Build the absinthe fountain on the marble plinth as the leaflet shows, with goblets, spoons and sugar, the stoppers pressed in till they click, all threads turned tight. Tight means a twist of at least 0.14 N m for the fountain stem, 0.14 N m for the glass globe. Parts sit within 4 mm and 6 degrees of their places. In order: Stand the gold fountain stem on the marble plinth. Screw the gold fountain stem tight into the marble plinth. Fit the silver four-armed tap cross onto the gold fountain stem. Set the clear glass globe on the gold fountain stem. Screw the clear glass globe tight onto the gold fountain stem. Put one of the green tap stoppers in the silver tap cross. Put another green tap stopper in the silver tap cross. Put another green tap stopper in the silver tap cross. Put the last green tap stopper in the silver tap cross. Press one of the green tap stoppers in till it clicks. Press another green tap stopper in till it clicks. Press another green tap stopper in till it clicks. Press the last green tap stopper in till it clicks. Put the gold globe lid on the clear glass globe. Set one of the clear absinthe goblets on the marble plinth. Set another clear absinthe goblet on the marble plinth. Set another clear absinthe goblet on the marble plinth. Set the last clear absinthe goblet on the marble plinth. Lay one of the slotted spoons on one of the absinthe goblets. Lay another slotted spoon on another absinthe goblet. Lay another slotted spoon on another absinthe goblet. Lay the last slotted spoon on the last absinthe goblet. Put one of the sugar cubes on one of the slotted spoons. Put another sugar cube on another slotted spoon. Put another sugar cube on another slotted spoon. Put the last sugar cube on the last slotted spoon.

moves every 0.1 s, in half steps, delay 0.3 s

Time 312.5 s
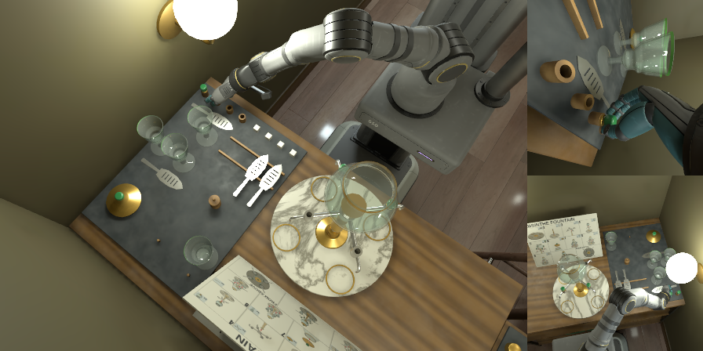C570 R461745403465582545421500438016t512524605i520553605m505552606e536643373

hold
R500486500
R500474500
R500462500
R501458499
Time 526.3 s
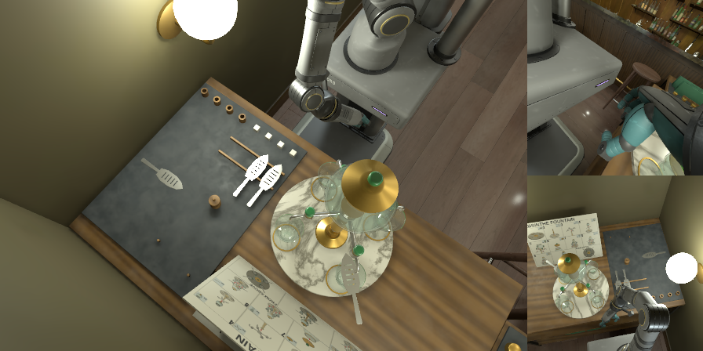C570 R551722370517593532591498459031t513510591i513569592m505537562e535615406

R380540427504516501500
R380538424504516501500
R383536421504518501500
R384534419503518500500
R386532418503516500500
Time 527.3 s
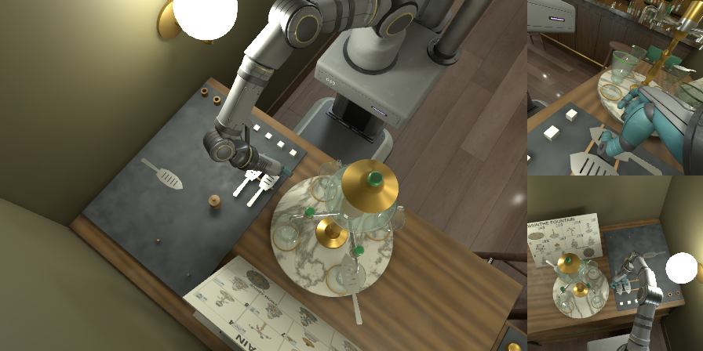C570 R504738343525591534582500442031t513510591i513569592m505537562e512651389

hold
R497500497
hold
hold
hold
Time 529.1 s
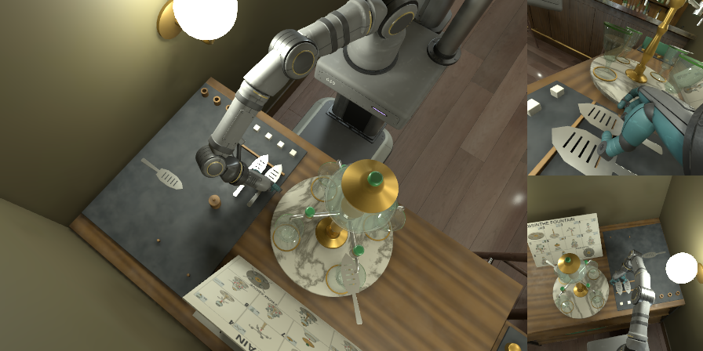C570 R500750338526590534580500440031t513510591i513569592m505537562e512670383

hold
Rt500505500i501496500
hold
Rt500506500i501496500
R501504501i500495500
Ri500495500
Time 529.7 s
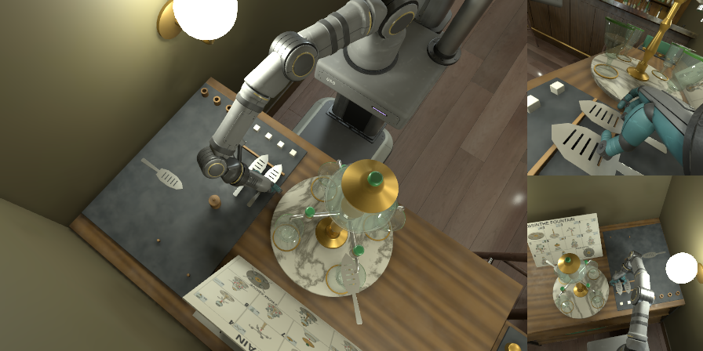C570 R500752338525591534580500440030t514510591i513568592m505537562e513671383

Rt499502500i500495500
Ri501495500
Rt499499500i500498499m500500499
Rt499501499i500497498m500500497
hold
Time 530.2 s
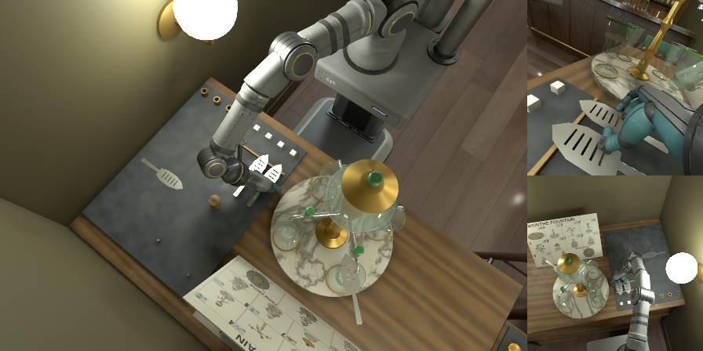C570 R500752338526591534580500440021t514516591i514562592m505537562e513671383

Rt500504499i501496499m500500497
Rm500500497
hold
hold
R500494500m500500498
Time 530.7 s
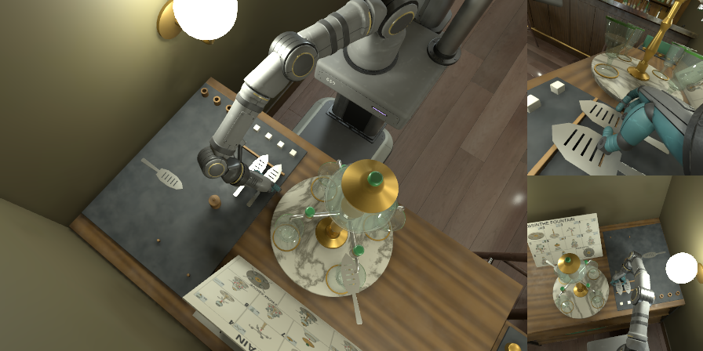C570 R500752338526590534580500440021t514515590i514561591m505537559e513671383

R500488500
R500482500t499502499
R500478500i500496499
R500470500m500500501
R499462501
R500456500
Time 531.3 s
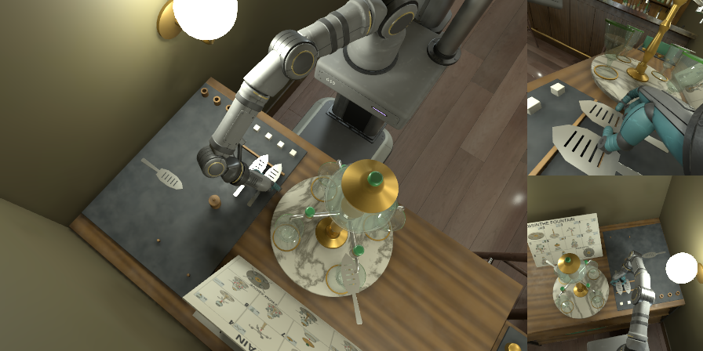C570 R500751338526590534580500440020t514516591i514561592m505537556e512670383

R500452500
R500464500
hold
hold
R500496500
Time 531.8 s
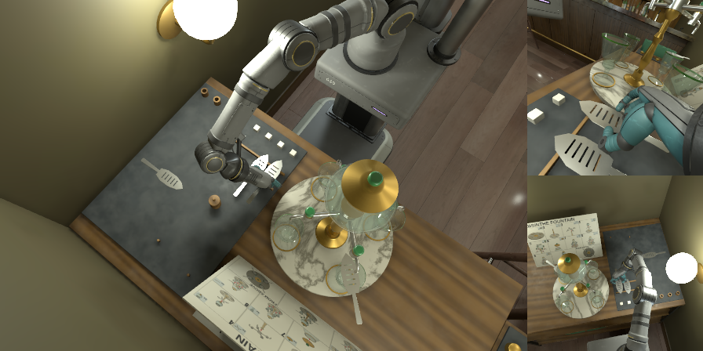C570 R500744338526591534580500440020t514516591i514561592m505537557e512664385

hold
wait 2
R496482486500510500500
R494466471499518499500
R492444452500530497500
R493430439500538497500
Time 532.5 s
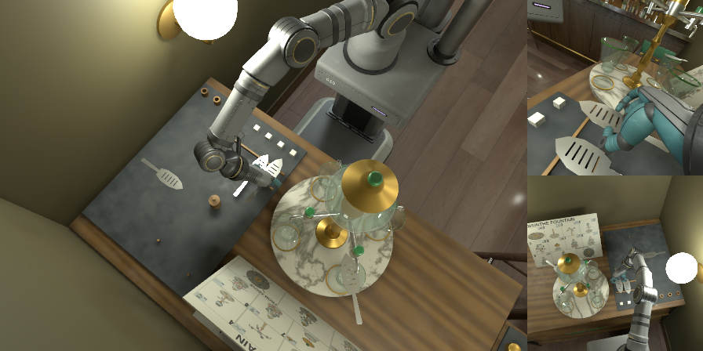C570 R500741338526590534580500440020t514516591i514561592m505537557e512662385

R495424431501544496500
R498422428501548496500
R503428425498548496500
R509434422498550496500
R514446416499548499500
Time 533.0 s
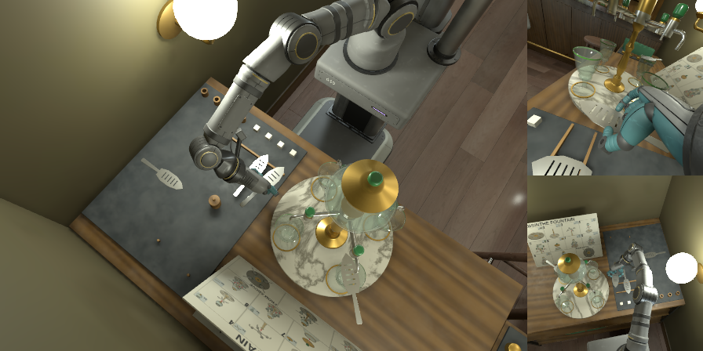C570 R499733330532590529569499427020t514516591i514561592m505537557e513658385

R517458413499548499500
R520476410500548500500
R520490413500546500500
R516504426499538501500
R513510441499530501500
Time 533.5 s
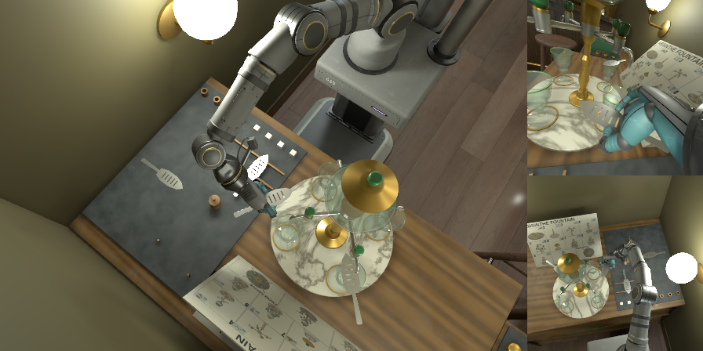C570 R501719312542589515538498407020t514516591i514561592m505537557e515651384

R507510463
R505506480500510500500t501502499
hold
hold
Rt500502499
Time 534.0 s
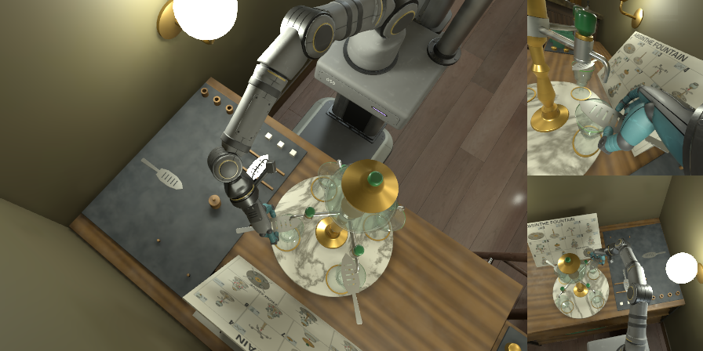C570 R504719298544590504514498401020t514516591i514561592m505537557e518649381

hold
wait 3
R514502502497502503500
R527506506499502504500
R529512507499502504500
R520516505t499501499i500497499
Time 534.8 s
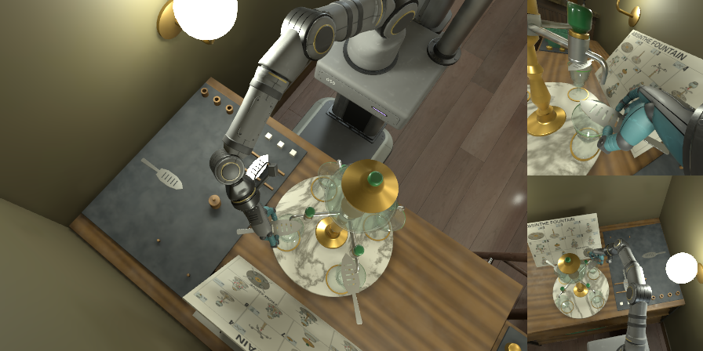C570 R504719297544590503512498401020t515516591i514561592m505537557e519649380

R510514504t500501500i500499500
R504508501t500499500i500501500
Rt500498500i500502500
Rt500497500i500503500
Rt499496500i499505500m500500502
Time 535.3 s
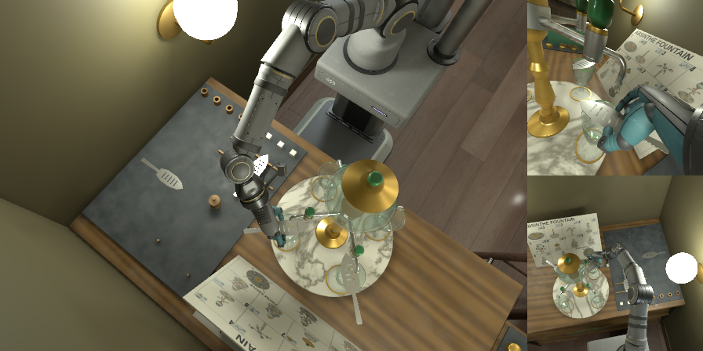C570 R508722297542591502510498401020t515516591i514562592m505537557e519646382

Rt499498500m500500504
Rt499499500i500502499m500500504
Rt499500500m500500503
Rm500500502
hold
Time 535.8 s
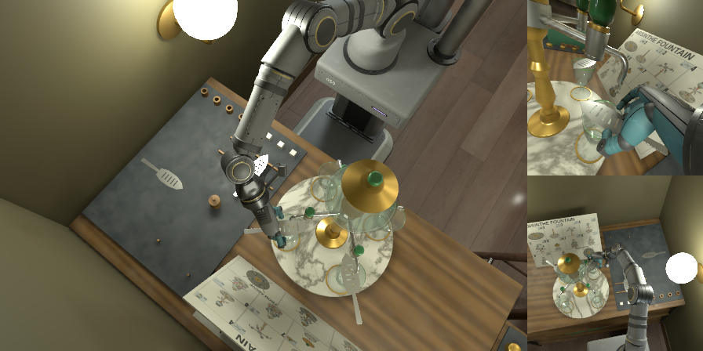C570 R508722297542591502511498401027t514512591i513567592m505537559e519646382

Rm500500501
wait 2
R477486498
R455472499499498501500
R427464512499488501500
R409462528497478503500t499497500i499503500
R406474556499466504500
R412490577497460506500t500498500
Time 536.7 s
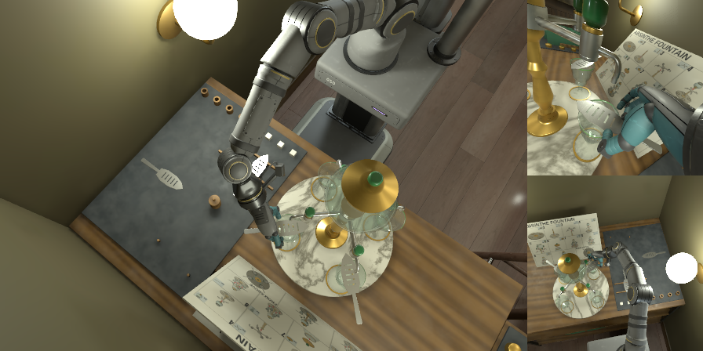C570 R506720297542591502511497401027t513512591i513567591m505537562e519647381

R428510591496456507500
R443526599496454507500
R461542602497452506500
R475556602499452507500
R489566601499452507500
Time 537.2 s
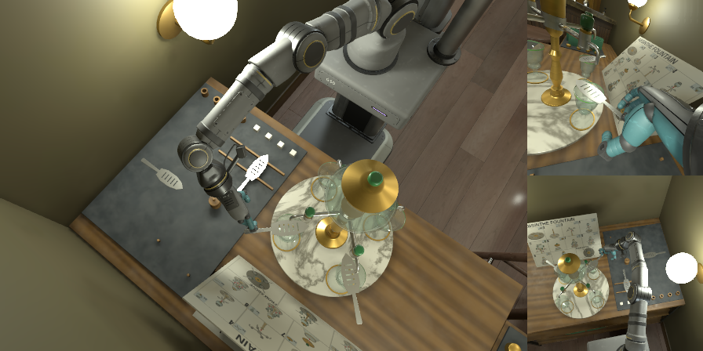C570 R490716306539592508529496404031t513510591i513569591m505537562e515661380

R501570600499452510500
R510572599499454510500
R516568593498456509500
R517558580499464507500
R516544563499472504500
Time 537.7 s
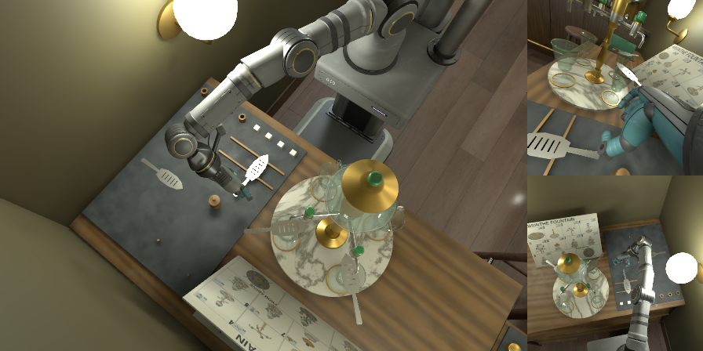C570 R483726326530594518559497419031t513510591i513569591m505537562e512667384

R512528540499482504500
hold
R503506508
R502502504500498500500
hold
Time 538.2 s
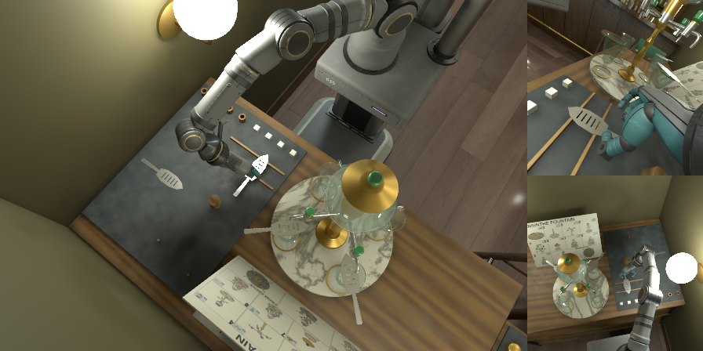C570 R486739343519595523578500438031t513510591i513569591m505537562e510661390

hold
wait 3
R507516501
R516532503
R520542505500498500500
R519542506
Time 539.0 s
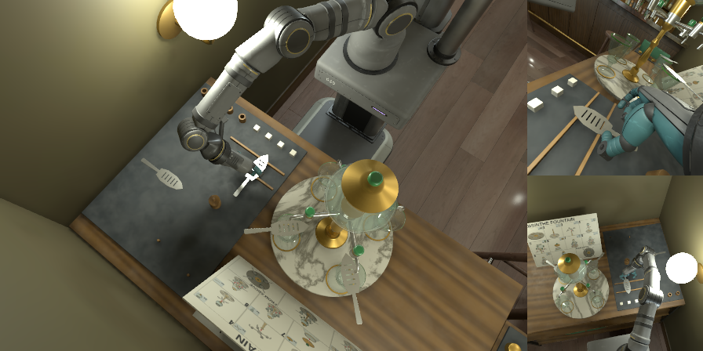C570 R486740345518596523580500440031t513510591i513569591m505537562e510660390

R512538505
R507536504
R504534504
R504532504
R503522503
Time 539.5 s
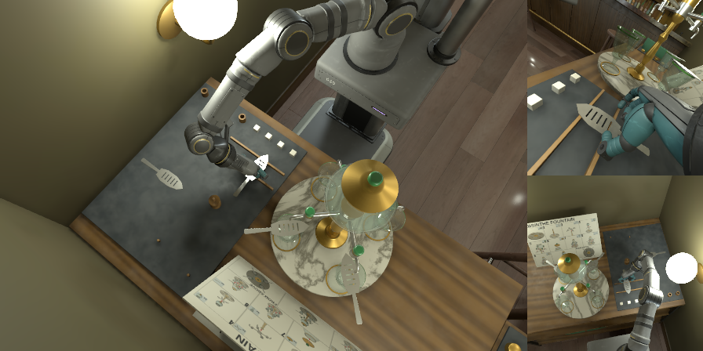C570 R489747345518596523580500440031t513510591i513569591m505537562e509662390

hold
hold
hold
Rt500502500i500497500
Rt501505500i501495500
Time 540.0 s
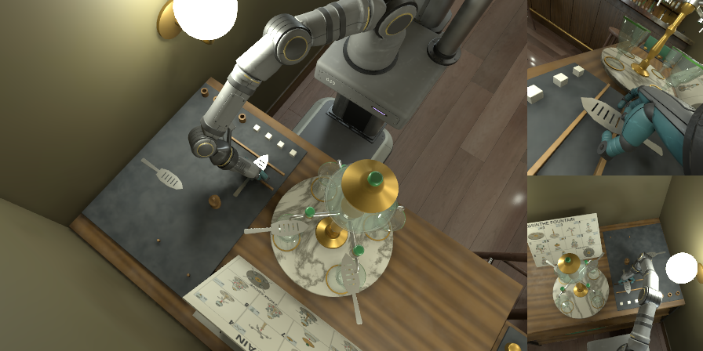C570 R490752346518596523580500440031t513510591i513569591m505537562e509666390

hold
Rt501505500i501495500
Ri500495501
Ri500495501
Rt500502500i501495500
Rt499499499i500498499
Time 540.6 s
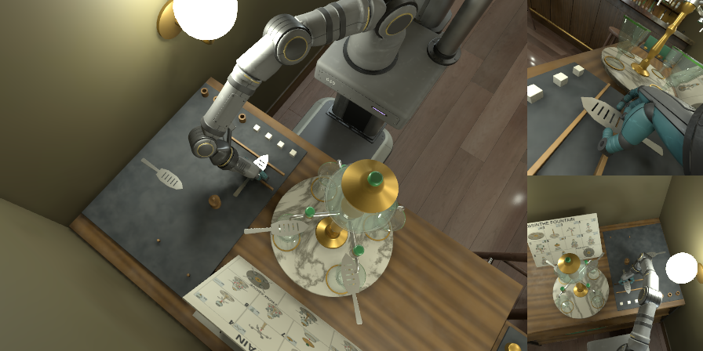C570 R490752346518596523580500440023t514514591i514564591m505537562e509666390

Rt499501499i500498498m500500498
Rm500500497
Rt500504499i500497499
R500500500t500502500m500500497
hold
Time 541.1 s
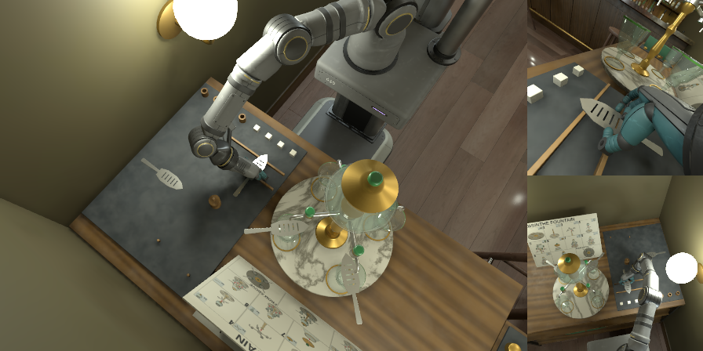C570 R490752346518596523580500440021t513515590i514560591m505537562e509666390

hold
R500494500
R500488500
R500482500
R500478500
R500472500
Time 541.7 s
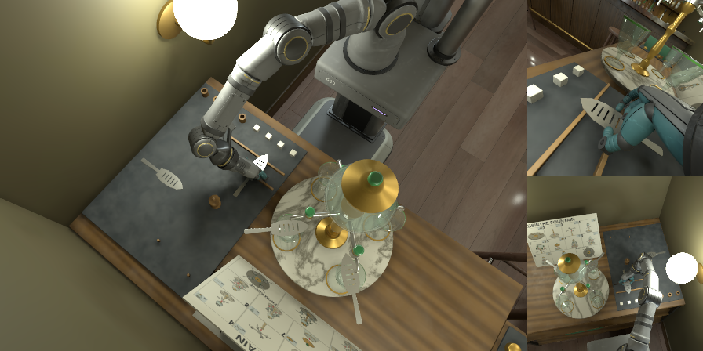C570 R490752346517596523580500440021t514516591i514561591m505537558e509666390

R499464501
R499454501
R501452501
R500462500
hold
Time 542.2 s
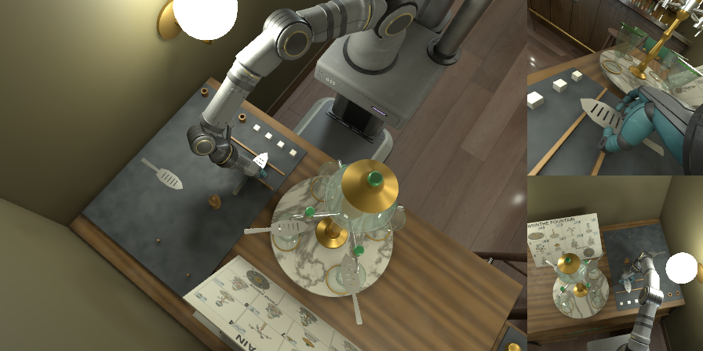C570 R490748346517596523580500440021t514516591i514561591m505537558e509662391

hold
hold
hold
B499500500
B491502500
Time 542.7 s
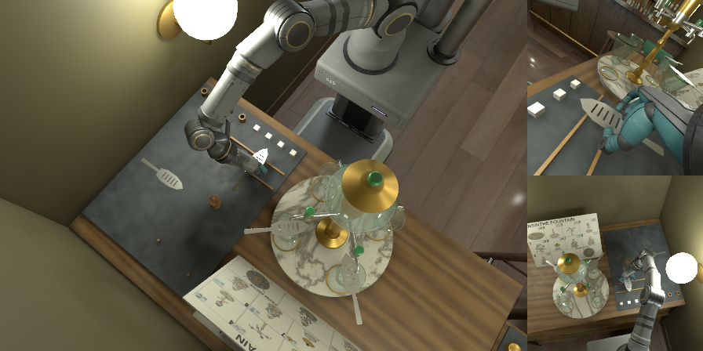C570 R490741346517596523580500440021t514516591i514561591m505537558e510657392

B477505500
B462508500
B452510500
B448511500
B453510500
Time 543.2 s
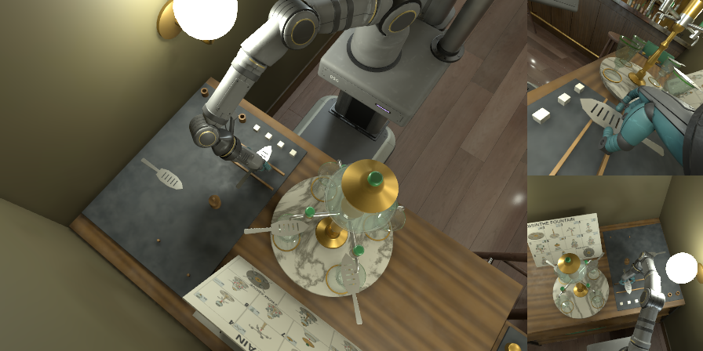C570 R494742350518596524580500440021t514516591i514561591m505537558e513657395

B463507500
B478504500
hold
hold
hold
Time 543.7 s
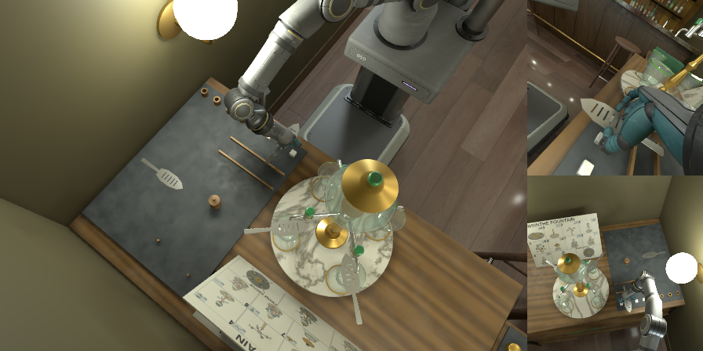C570 R514741367517596523580500440021t514516591i514561591m505537558e532657411

hold
R501498501
hold
hold
R499498480500510500500
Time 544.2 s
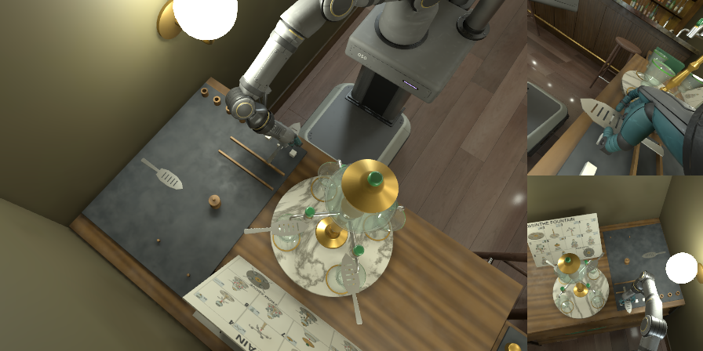C570 R514741367517596523580500440021t514516591i514561591m505537558e533657412

R499494459497520500500
R496490442497532500500
R491484435497540500500
R488480438499546501500
R486476444499548501500
R485474451500550500500
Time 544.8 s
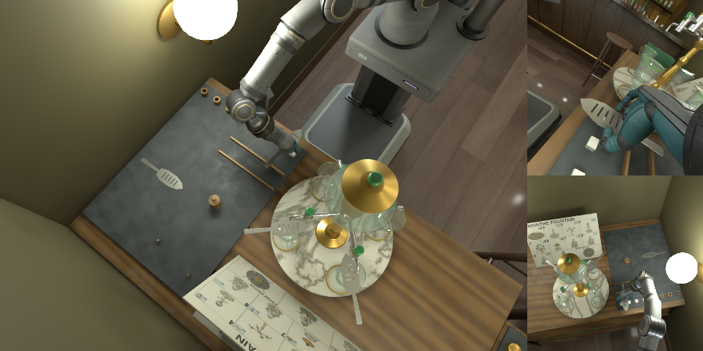C570 R513740360520596520573499432021t514516591i514561591m505537558e534658412

R484472458499550499500
R484472464499550499500
R486470468500550500500
R489470471501550499500
R489470474501550499500
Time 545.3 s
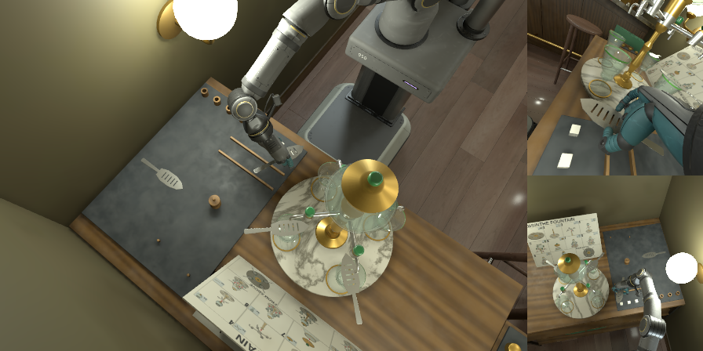C570 R510736350525596512546499411021t514516591i514561591m505537558e534655412

R489470476501552499500
R491470481500552500500
R494470483499550499500
R495470485500550497500
R499470486500550497500
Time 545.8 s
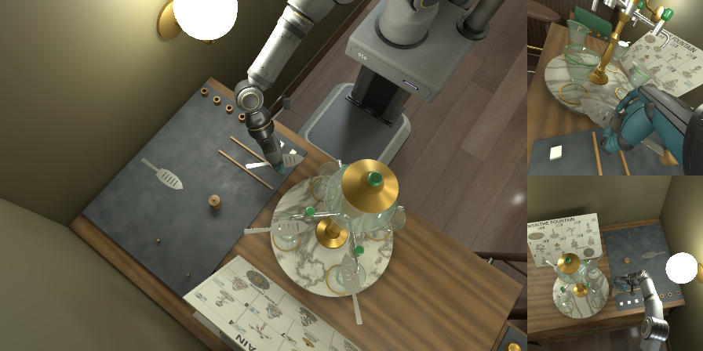C570 R508730344529596504512500401021t514516591i514561591m505537558e536647414

R501472487501550499500
R505472491501550499500
R507474493501550499500
R513476495499550499500
R514478496499550499500
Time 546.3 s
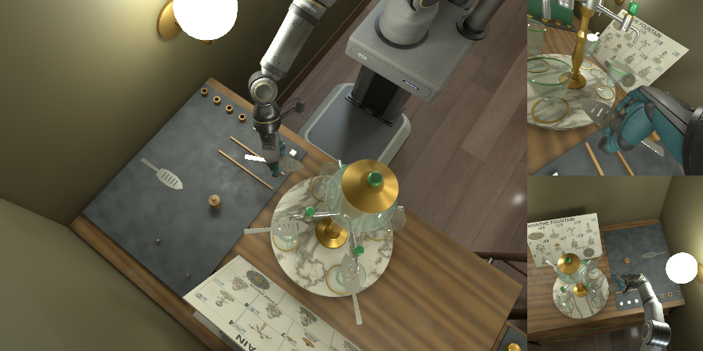C570 R508725340530595494481500402021t514516591i514561591m505537558e540637417

R520478499499550499500
R523480499501548499500
R530482500501548499500
R534486501501550499500
R537488504500550500500
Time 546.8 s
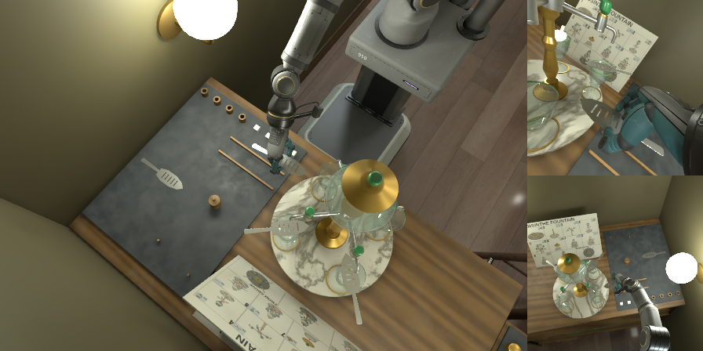C570 R510720339526595483445500416021t514516591i514561591m505537558e546628418

R543490504500550500500
R550494505499550499500
R555498504499550499500
R561502507500550500500
R565504505500550500500
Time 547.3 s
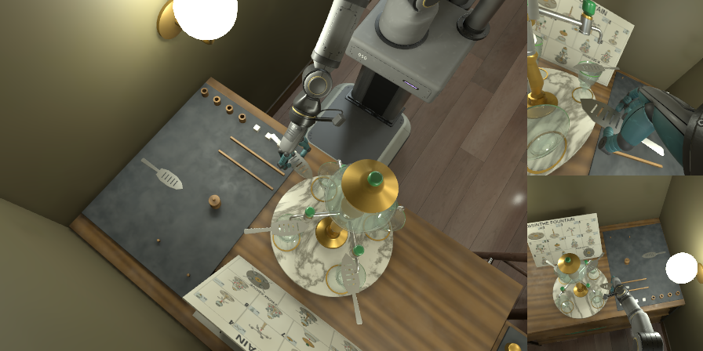C570 R516717339520595476422501437021t514516591i514561591m505537558e556620417

R570508507500548500500
R573510506500546500500
R564512507501538499500
R551510506501530499500
R534506504501520499500
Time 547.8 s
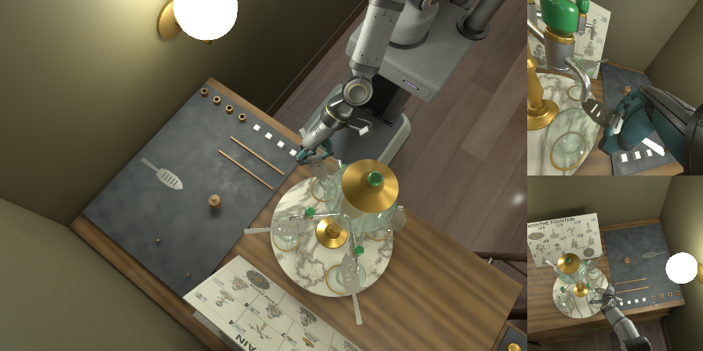C570 R530717339510594469404501471021t514516591i514561591m505537558e566615413

R520504502e498502496
hold
hold
hold
hold
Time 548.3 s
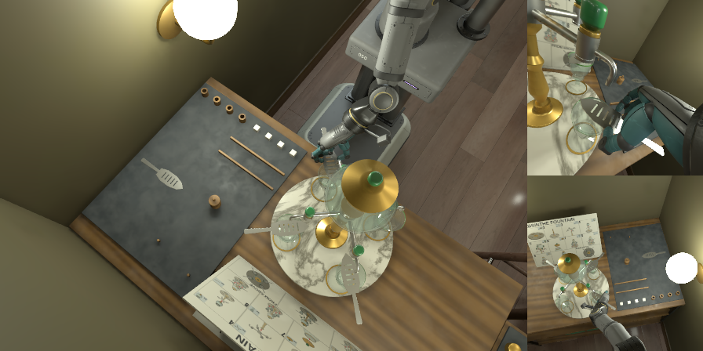C570 R538719340505595468401501488021t514516591i514561591m505537558e570615410

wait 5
R497500500
hold
hold
R498502485499502501500
R500506470
R498512469
R500516479t500501499i500498500
R498512490t500501500i500499500
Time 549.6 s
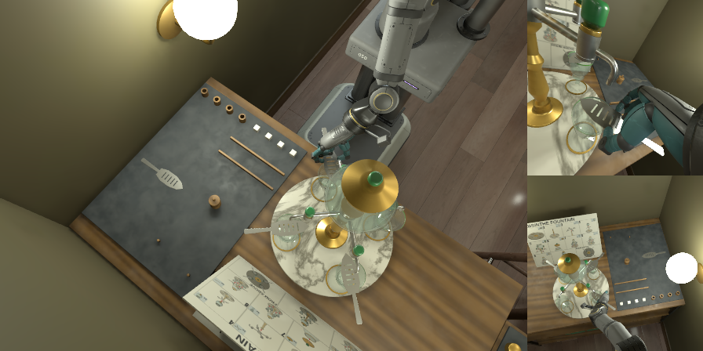C570 R538719340505595468401501488021t514516591i514561591m505537558e569615410

Rt500499500i500501500
Rt500498500
Rt500497500i500503500
Rt499497500i499505500m500500502
Rm500500503
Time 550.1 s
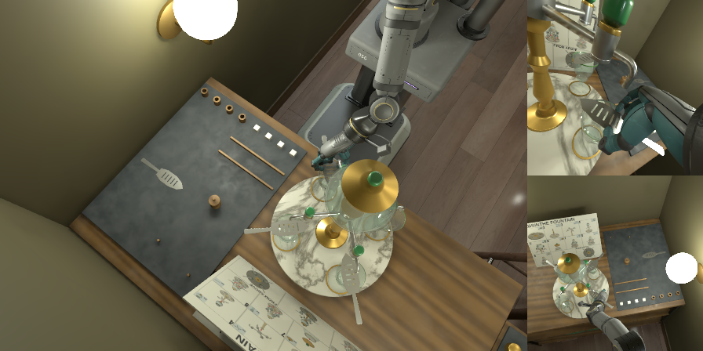C570 R538722335504594467401501489021t513515591i514561592m505537558e567618406

Rt500499500m500500504
hold
R500500500
hold
hold
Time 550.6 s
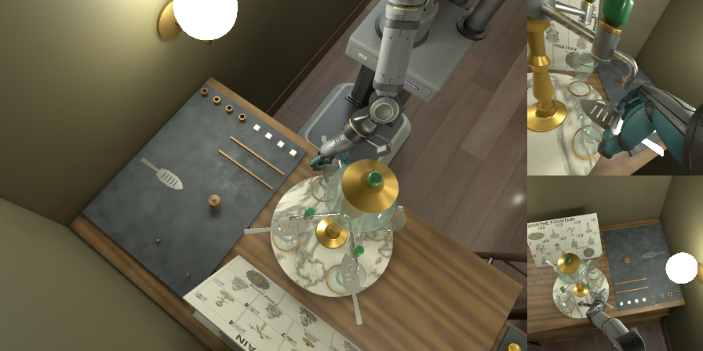C570 R538722335504594467401501489027t513512591i513566592m505537561e567618406

R495486523
R487472545501498501500
R462462560509492505500
R434462561519486509500t500498500i500503500
R408468554526478513500
R390476546532474515500
R382484544533470517500
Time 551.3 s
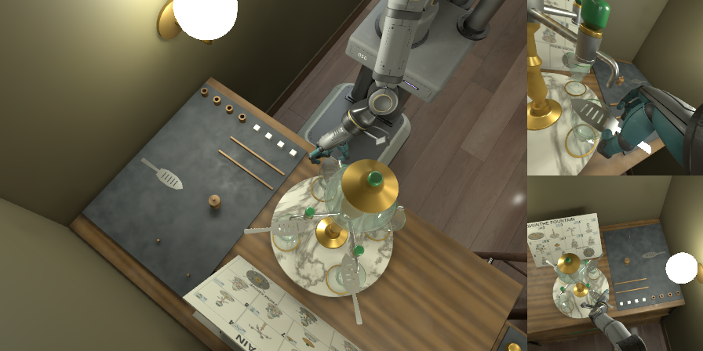C570 R536719340504595468401500488027t513512591i513566592m505537562e569615411

R376492544535470515500
R375500546535468515500
R373508547533468517500
R374516550532466515500
R376524550532466515500
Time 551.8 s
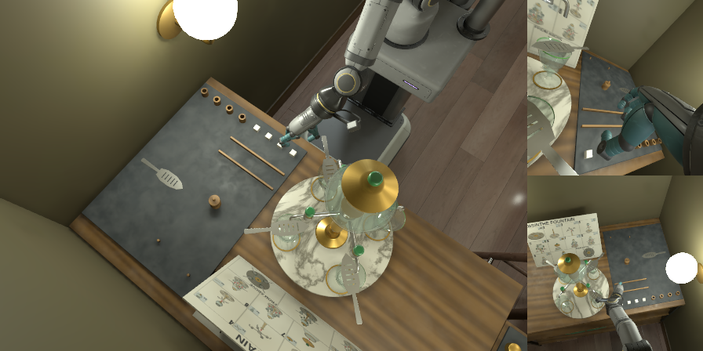C570 R516714351498599489405495470030t513510591i513569592m505537562e567614416

R378532551532466515500
R379540550533466517500
R381548548532466518500
R383554548531468520500
R387560544531468523500e440570492
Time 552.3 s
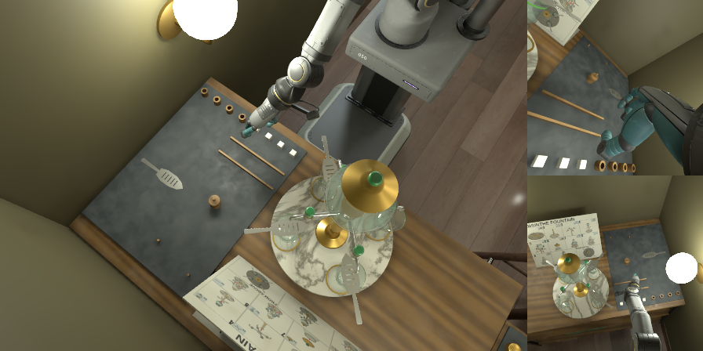C570 R493717361490599508413495450030t513510591i513569592m505537562e556620416

R389566542531468523500e442578493
R394570536528470526500e440586497
R400572530527472527500e443592503
R416564524521478524500e449586508
R434554516517482520500
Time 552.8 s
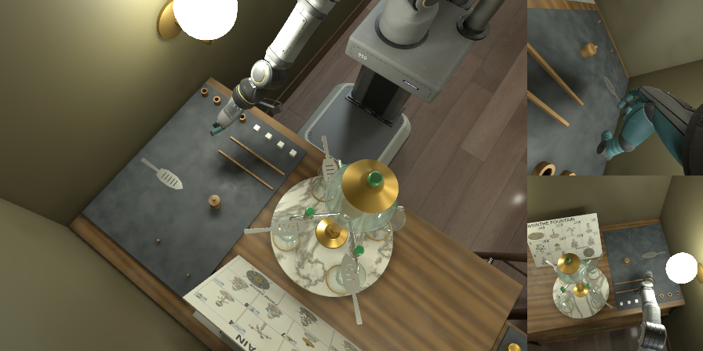C570 R467729372471592527429499429030t513510591i513569592m505537562e544633415

R458534508
hold
hold
hold
hold
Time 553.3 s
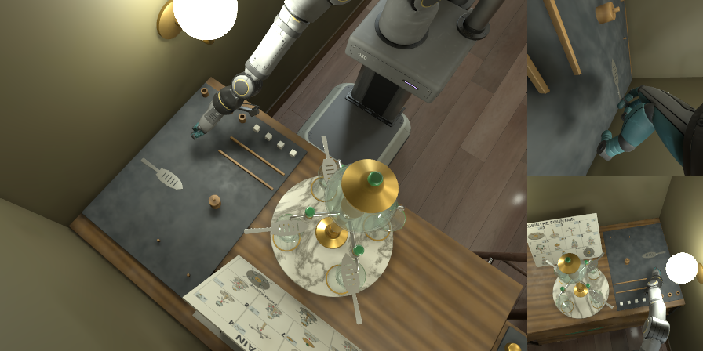C570 R451740377455582534440501420030t513510591i513569592m505537562e535648415

B501500500
B509501500
B522502500
R498502496 B537503500
B549503501
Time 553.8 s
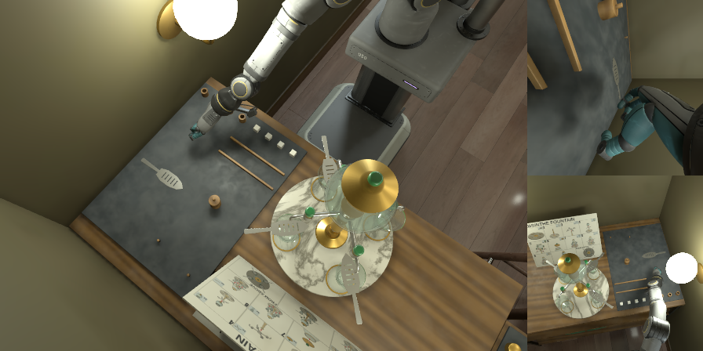C570 R449741377453581534441500419030t513510591i513569592m505537562e534650415

B555504501
B556504501
B551504500
B542503500
B528502500
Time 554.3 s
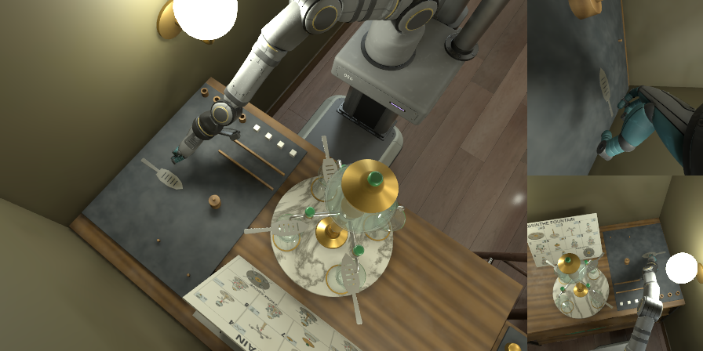C570 R436741357453581534442500419030t513510591i513569592m505537562e523650398

B513501501
hold
hold
hold
hold
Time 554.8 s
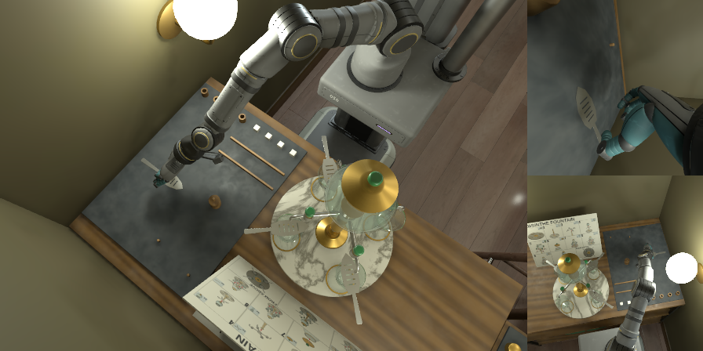C570 R427742343453581535442501419030t513510591i513569592m505537562e513649382

hold
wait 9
R503500500
hold
hold
R500498500
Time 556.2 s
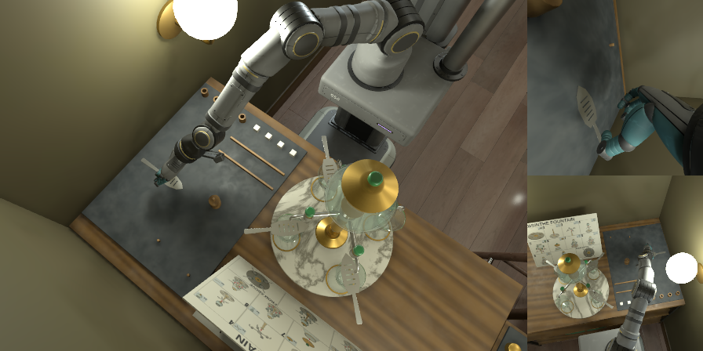C570 R428741343453581534442500419030t513510591i513569592m505537562e513649382

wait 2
R494518497
R486536495
R484548494
R484548497
R487544499
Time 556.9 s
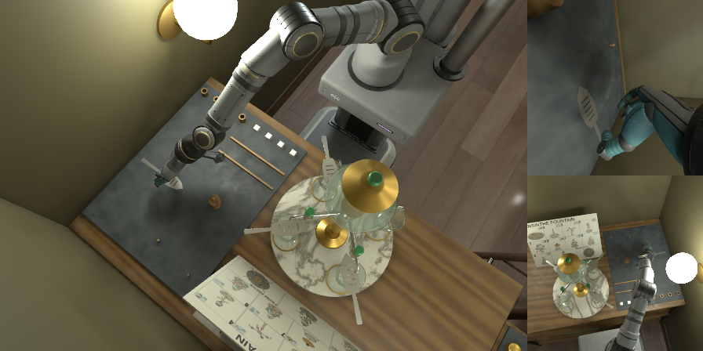C570 R428742343453581534442500419030t513510591i513569592m505537562e513650382

R490540502500500503500
R492536503
R490532505
R493522505500500500500
hold
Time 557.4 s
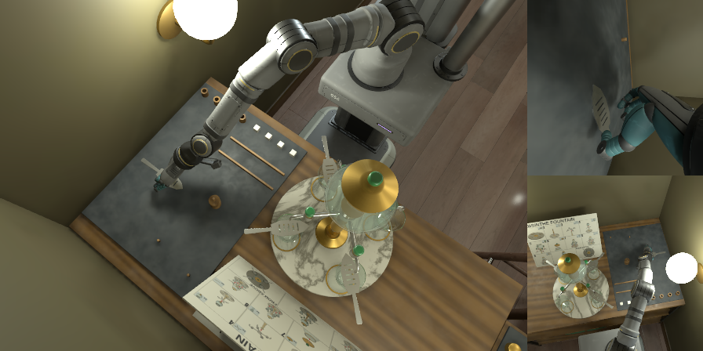C570 R425752343452581534442500419030t513510591i513569592m505537562e511659380

R499506501t499500500
hold
Rt500499500
Rt501503500i500498500
Rt501506500i500495500
